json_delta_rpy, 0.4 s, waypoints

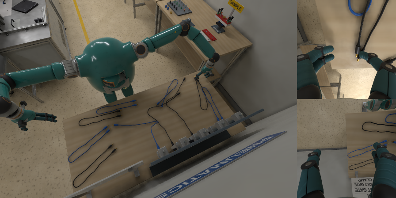R 315 -464 255, 0 0 -100, 0 100 0, 126, tips 0 -75 146, 12 74 147, -12 74 147. L 285 711 36, -1 0 -100, -9 -100 0, 60, tips 0 39 138, 12 -38 139, -12 -38 139. Base. Camera 750 -22 974, -42 20 -88, 40 92 2

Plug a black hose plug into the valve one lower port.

{"right": {"position": {"x": 0.8, "y": -0.1, "z": 0.5}}, "left": {"position": {"x": 0.0, "y": 0.0, "z": -6.0}, "rotation": {"roll": 0.1, "pitch": 0.0, "yaw": 0.0}, "thumb": {"thumb_x": 0.0, "thumb_y": 0.1, "thumb_z": -0.2}, "index": {"index_x": 0.0, "index_y": 0.0, "index_z": -0.3}, "middle": {"middle_x": 0.0, "middle_y": 0.0, "middle_z": 0.2}}, "base": {"forward": 0.1, "left": -0.2, "turn_left": 0.0}}
